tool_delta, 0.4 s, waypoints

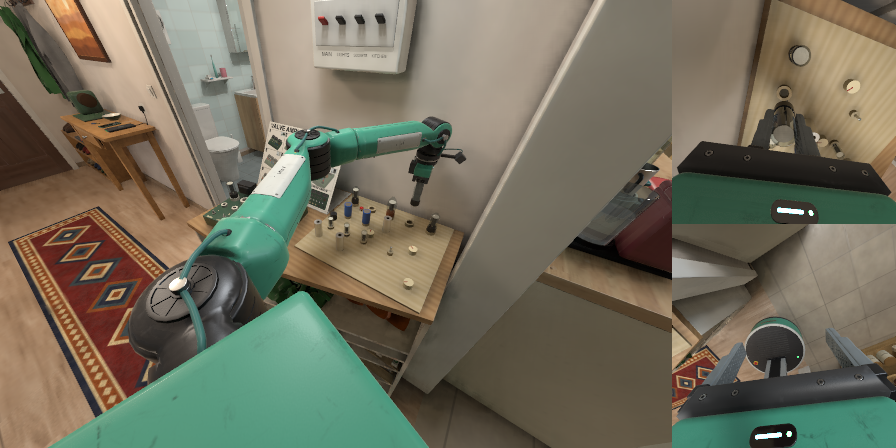R 505 315 72, 0 100 0, 62 0 -79, 110. L 280 420 656, 1 100 0, -45 0 -89, 28. Base. Head 52 40. Camera 565, 0 64 76, 100 0 0

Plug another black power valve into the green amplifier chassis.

R500500500500500500500 L500500495500500500473
